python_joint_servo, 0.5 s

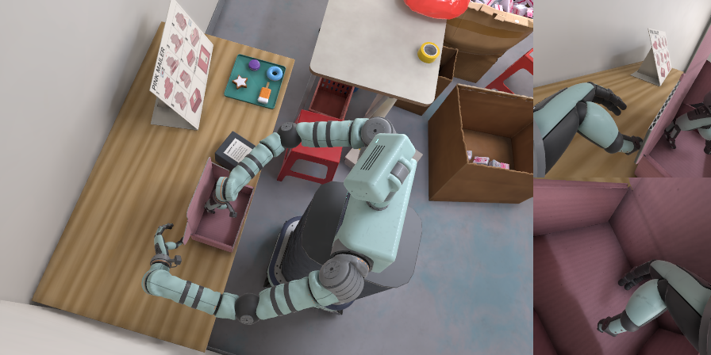R joints 71 10 -64 68 79 -94 75, 485 70 828, -35 -13 -93, 86 33 -38, 59, tips 13 3 104, 18 73 106, 4 76 105. L joints 48 38 -8 56 125 -95 21, 583 229 945, -34 -73 -59, -91 42 0, 48, tips 12 -9 104, 17 -69 105, 3 -70 105. Torso joints 254. Base. Camera 303 481 2380, 4 -36 -93, -94 -32 8
right.servo_j([1.233, 0.179, -1.117, 1.187, 1.375, -1.638, 1.317])
right.gripper.move(0.059)
right.move_thumb(0.013, 0.003, 0.104)
right.move_index(0.018, 0.073, 0.106)
right.move_middle(0.004, 0.076, 0.105)
left.servo_j([0.845, 0.659, -0.141, 0.985, 2.187, -1.651, 0.362])
left.gripper.move(0.048)
left.move_thumb(0.012, -0.009, 0.104)
left.move_index(0.017, -0.069, 0.105)
left.move_middle(0.003, -0.070, 0.105)
torso.move(0.254)
base.move(0.000, 0.000, 0.000)

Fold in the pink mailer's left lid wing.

right.servo_j([1.229, 0.155, -1.120, 1.125, 1.388, -1.628, 1.279])
right.gripper.move(0.074)
right.move_index(0.022, 0.092, 0.102)
right.move_middle(0.003, 0.086, 0.104)
left.servo_j([0.552, 0.669, -0.100, 1.517, 1.944, -1.382, 0.622])
left.gripper.move(0.049)
left.move_thumb(0.013, -0.007, 0.105)
torso.move(0.253)
